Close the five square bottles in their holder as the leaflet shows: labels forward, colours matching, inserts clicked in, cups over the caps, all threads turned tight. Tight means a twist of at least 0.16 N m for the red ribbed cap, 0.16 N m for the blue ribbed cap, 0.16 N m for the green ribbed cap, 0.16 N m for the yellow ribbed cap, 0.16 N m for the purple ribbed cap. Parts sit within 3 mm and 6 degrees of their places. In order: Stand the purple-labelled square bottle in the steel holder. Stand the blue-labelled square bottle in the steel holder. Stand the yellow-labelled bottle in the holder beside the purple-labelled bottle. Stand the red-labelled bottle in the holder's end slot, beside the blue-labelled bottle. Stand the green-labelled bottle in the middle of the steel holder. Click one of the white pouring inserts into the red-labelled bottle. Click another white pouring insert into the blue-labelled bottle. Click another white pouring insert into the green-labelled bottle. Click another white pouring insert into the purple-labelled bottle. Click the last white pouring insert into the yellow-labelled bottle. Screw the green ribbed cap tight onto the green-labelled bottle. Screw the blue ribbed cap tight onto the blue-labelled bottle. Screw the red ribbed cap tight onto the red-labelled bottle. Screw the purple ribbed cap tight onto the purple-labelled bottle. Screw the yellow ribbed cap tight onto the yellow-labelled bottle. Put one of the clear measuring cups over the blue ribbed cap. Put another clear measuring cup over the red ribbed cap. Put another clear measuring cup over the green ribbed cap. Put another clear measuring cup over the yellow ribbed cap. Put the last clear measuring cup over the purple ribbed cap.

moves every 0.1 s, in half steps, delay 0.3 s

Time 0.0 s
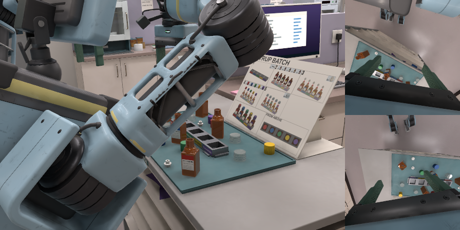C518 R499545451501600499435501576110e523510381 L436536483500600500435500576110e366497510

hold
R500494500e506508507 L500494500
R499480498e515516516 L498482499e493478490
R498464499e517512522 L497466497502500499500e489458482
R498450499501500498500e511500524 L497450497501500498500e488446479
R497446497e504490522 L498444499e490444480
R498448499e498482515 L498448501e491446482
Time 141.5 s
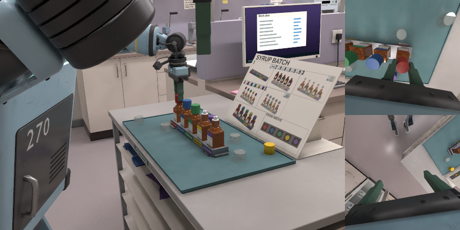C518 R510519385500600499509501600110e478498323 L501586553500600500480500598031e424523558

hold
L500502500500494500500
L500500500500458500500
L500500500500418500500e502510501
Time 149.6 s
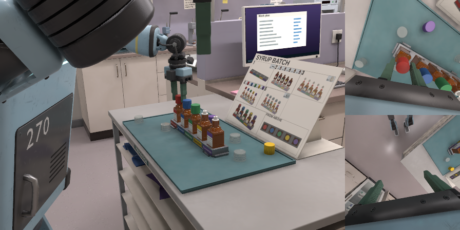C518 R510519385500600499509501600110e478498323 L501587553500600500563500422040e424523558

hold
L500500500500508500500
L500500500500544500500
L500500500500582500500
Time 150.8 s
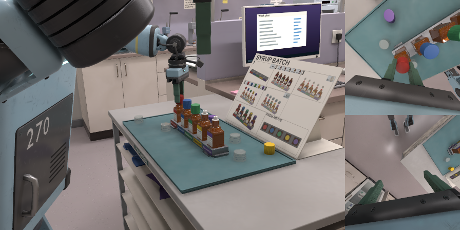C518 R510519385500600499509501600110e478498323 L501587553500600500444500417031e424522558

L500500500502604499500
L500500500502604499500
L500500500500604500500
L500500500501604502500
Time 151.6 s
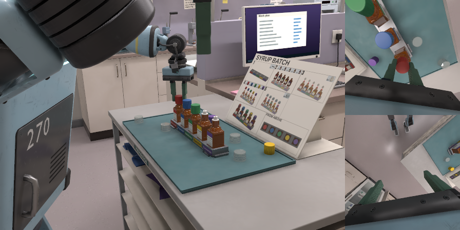C518 R510519385500600499509501600110e478498323 L501587553500600500416500554031e424523558

L500500500500578500500
L500500500502554499500
L500500500502530499500
hold
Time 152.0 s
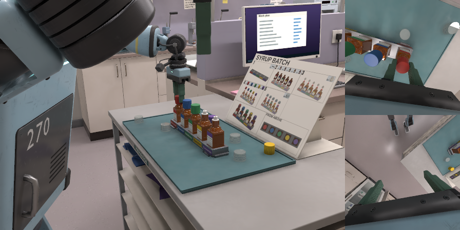C518 R510519385500600499509501600110e478498323 L501587553500600499468501595031e424523558

L498500499500508500500
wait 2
L498500499501508502516
hold
L498500501500506500500
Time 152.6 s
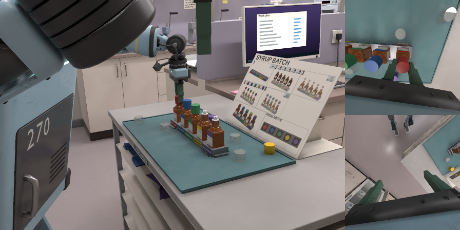C518 R510519385500600499509501600110e478498323 L501587553500600500479500598030e424523558

hold
L500498500500502500504
L502484499e496506501
L504466499500496500500
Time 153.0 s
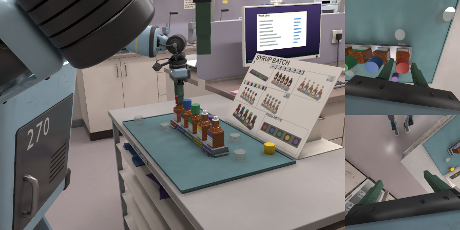C518 R510519385500600499509501600110e478498323 L501587553500600500481500598046e424523558

L518446503500470500500
L533440505498440501500
L549452505498420501500
L556474507500410500500
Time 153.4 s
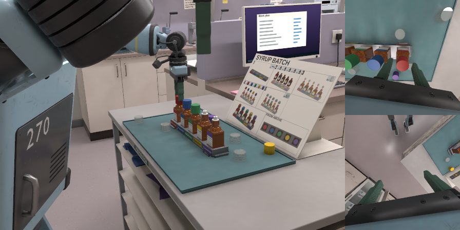C518 R510518385500600499509501600110e478498323 L501582553500600500478500598050e425524558

L559492508500404500500
L559498508500404500500
L559506508500404500500
L557514509500404500500
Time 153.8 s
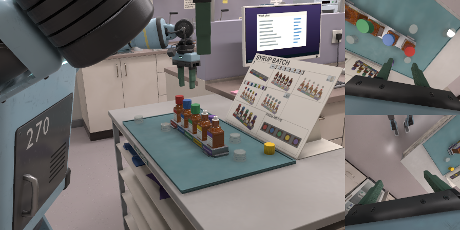C518 R510519385500600499509501600110e478498323 L512574554500600500426500567050e437534556

L552526508500404500500
L545536506500404500500e544518479
L537544506502404499500
L528552504502406499500
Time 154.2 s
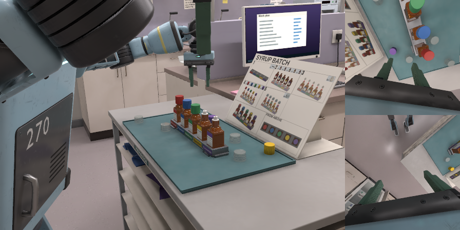C518 R510519385500600499509501600110e478498323 L524575556500600499400500502050e451541550

L520566503500412500500
L513576502500424500500
L507566502500454500500
L502546501501484498500
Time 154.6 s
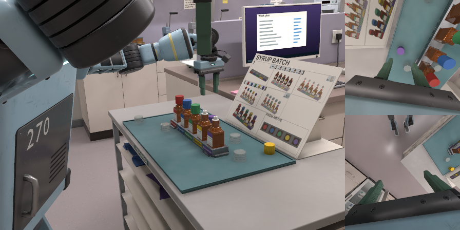C518 R510518385500600499509501600110e478498323 L532586557500600500423499437050e457546547

L500522500501498498500
hold
L500500500
hold
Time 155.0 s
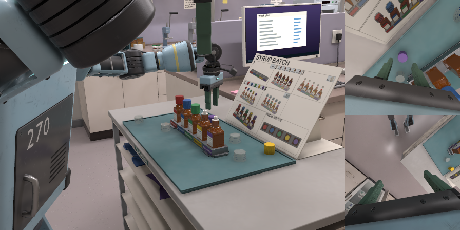C518 R510519385500600499509501600110e478498323 L533598557500600500444500417050e457549546

hold
hold
L500516500
L500532500
L500546500
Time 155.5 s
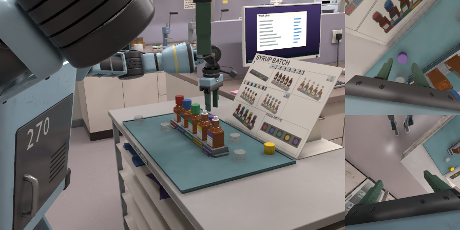C518 R510519385500600499509501600110e478498323 L533598557500600500443500418050e456549546

L502550499
L500542500
L500524500
L500510500
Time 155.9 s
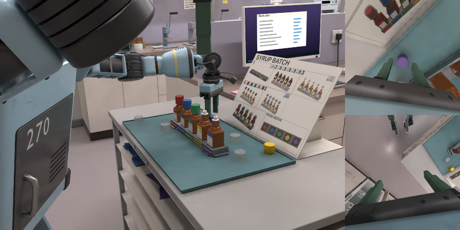C518 R510519385500600499509501600110e478498323 L533607557500600500443500418050e457552546

hold
hold
L500500500500500500470
hold
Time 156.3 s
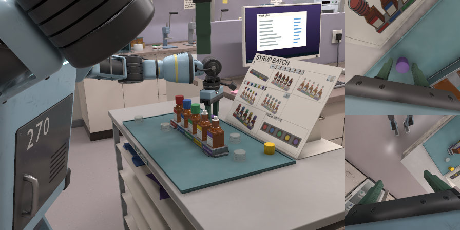C518 R510518385500600499509501600110e478498323 L533611557500600500443500418050e457553545

hold
hold
hold
hold
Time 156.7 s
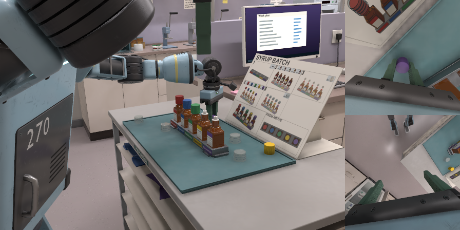C518 R510519385500600499509501600110e478498323 L533611557500600500443500418031e457553545

L500484500
L500464500500498500500
L499434498500494500500
L499410496500486500500
L499396488500460500500
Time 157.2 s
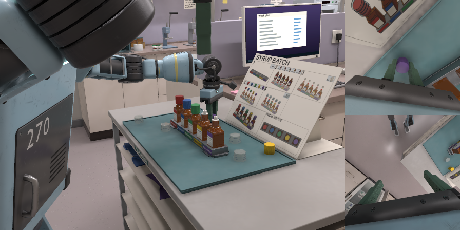C518 R510519385500600499509501600110e478498323 L533607557500600500444500417031e456552546

L498394478498434501500
L497404468498420501500
L498414457498414501500
L497430445499410502500e513480496
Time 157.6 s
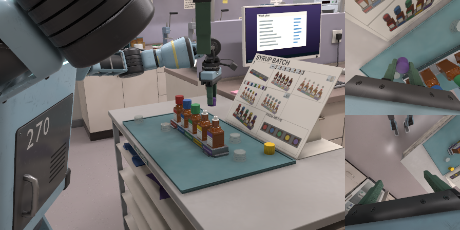C518 R510518385500600499509501600110e478498323 L533586555501600500469500405031e457546547

L494440435499410502500
L494454427500414500500
L494466423500416500500e512494492
L493478419498416501500e514490492
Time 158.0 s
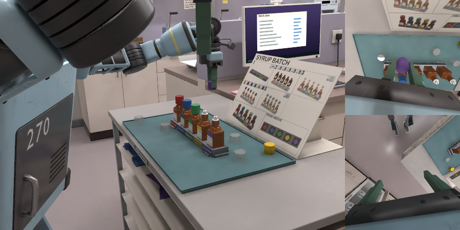C518 R510519385500600499509501600110e478498323 L532570544500600500533500406031e459542546

L493486417498416501500e512490492
L492496415498416501500e516496491
L494498414498416501500e519500488
L494500412496416501500e524502483
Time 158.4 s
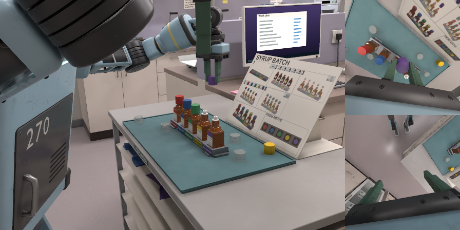C518 R510518385500600499509501600110e478498323 L530564526500600501582500443031e462541545

L493498410498416501500e527500480
L491500409498420501500e531498477
L491502403498434501500e533488476
L494502406498452501500e531476477
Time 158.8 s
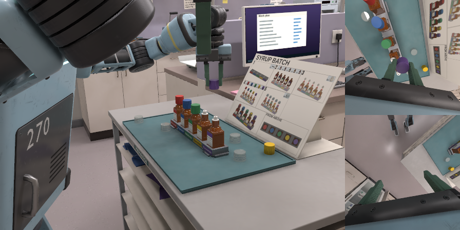C518 R510518385500600499509501600110e478497323 L529564508500600500600500501031e467541541

L496510435498472501500e519478486
L497516468e505486496
L499512490e500494500
L499504498e500496500
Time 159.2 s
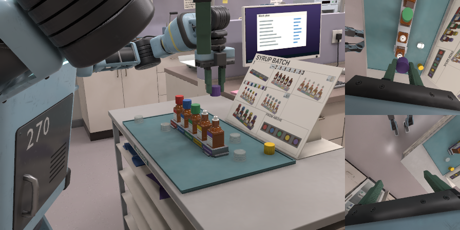C518 R510518385500600499509501600110e478498323 L528565489500600500593500537031e473537537

hold
hold
hold
hold
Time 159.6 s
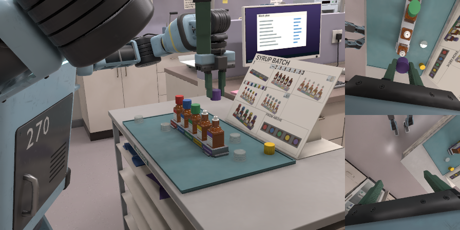C518 R510519385500600499509501600110e478498323 L527567488500600500593500538031e473536537

L501504502
L501518502e495498504
L498536501e492496509
L498558501e490508509
L498574501e490522507
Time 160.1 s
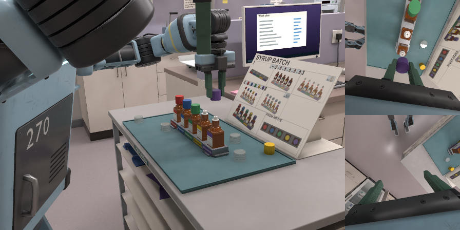C518 R510519385500600499509501600110e478498323 L528567488500600499593500538031e472536537

L500560500500500500500
L500540500
L500526500
L500520500
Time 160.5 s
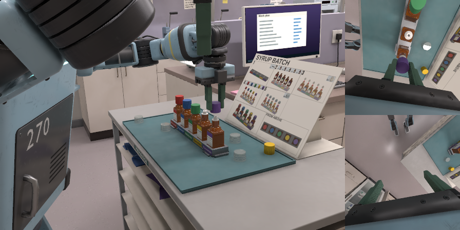C518 R510518385500600499509500600110e478498323 L527580488500600500593500538031e470539539

hold
L500504500
hold
hold
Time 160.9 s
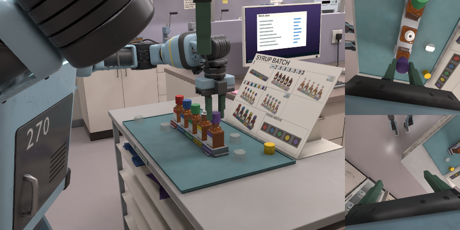C518 R510518385500600499509501600110e478498323 L527585488500600500593500538031e470541539

L500504500500542500500
L500504500500586500500
L500504500499604498500
L500504500499606498500
L500504500499606498500
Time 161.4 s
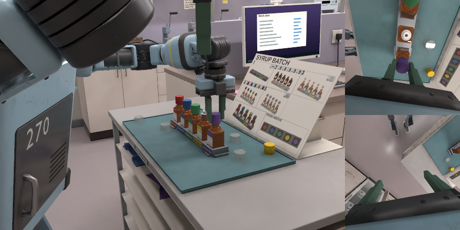C518 R510519385500600499509501600110e478498323 L527585488500600500600500509031e470541539

L500504500500606500500e499494502
L500504500500604500500
L500504500500604500500
L500504500499606498500
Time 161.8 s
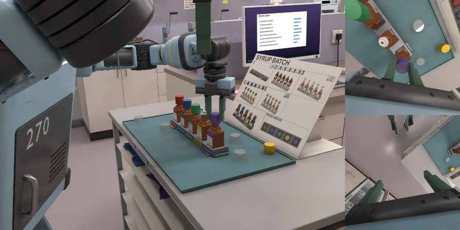C518 R510519385500600499509501600110e478498323 L527585488500600500577500437031e470540539

L498504501499606498500
L500504500499606498500
L500504500500606500500
L500504500500606500500e500494500
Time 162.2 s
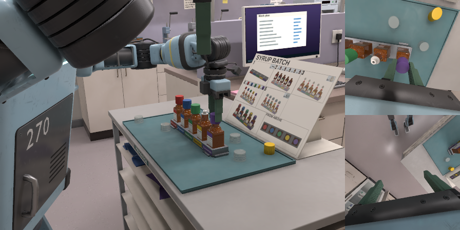C518 R510519385500600499509500600110e478498323 L527585488500600500511500401031e470540539

L500504500500606500500
L500504500500606500500
L500504500500604500500
L500504500500604500500
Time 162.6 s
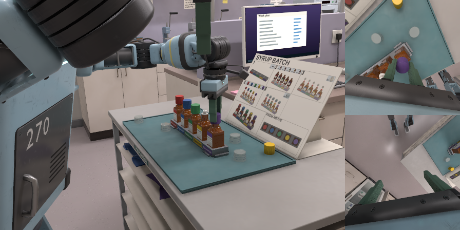C518 R510518385500600499509500600110e478498323 L527585488500600500438500421031e470539539

L501504502500606500500
L501504502500606500500
L501504502500606500500e497494503
L500504500500604500500
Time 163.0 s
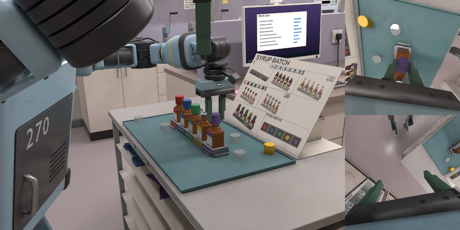C518 R510519385500600499509501600110e478498323 L527586488500600500401500487031e470539539

L500504500500604500500
L500504500500606500500
L501504502500606500500
L501504502500606500500
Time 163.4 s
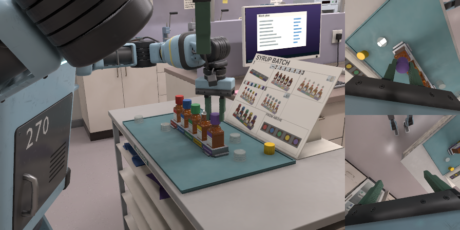C518 R510519385500600499509501600110e478498323 L527586488500600500420500559031e470538539

L500504500500604500500
L500504500500604500500
L500504500500602500500e501494502
L500504500500580500500
